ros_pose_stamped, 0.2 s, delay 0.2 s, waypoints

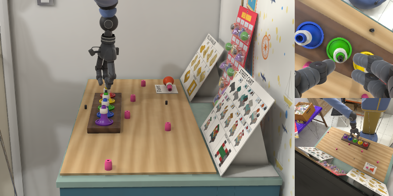R 641 -182 152, -5 8 -100, -21 97 9, 28, tips 0 -26 177, 15 24 178, -15 24 178. Base. Camera 316 -2031 695, 25 92 -31, 96 -26 1
pose: {position: {x: 0.6412, y: -0.1816, z: 0.1517}, orientation: {x: 0.106, y: -0.993, z: -0.041, w: 0.019}}
gripper: {position: 0.0279}
thumb: {thumb_x: 0.0000, thumb_y: -0.0260, thumb_z: 0.1768}
index: {index_x: 0.0152, index_y: 0.0244, index_z: 0.1777}
middle: {middle_x: -0.0152, middle_y: 0.0244, middle_z: 0.1783}
base: {forward: 0.0000, left: 0.0000, turn_left: 0.000}

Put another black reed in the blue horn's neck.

pose: {position: {x: 0.6298, y: -0.1702, z: 0.1517}, orientation: {x: 0.254, y: -0.966, z: -0.038, w: 0.018}}
thumb: {thumb_x: 0.0000, thumb_y: -0.0262, thumb_z: 0.1768}
index: {index_x: 0.0152, index_y: 0.0246, index_z: 0.1777}
middle: {middle_x: -0.0152, middle_y: 0.0241, middle_z: 0.1782}
base: {forward: -0.0002, left: 0.0007, turn_left: 0.000}
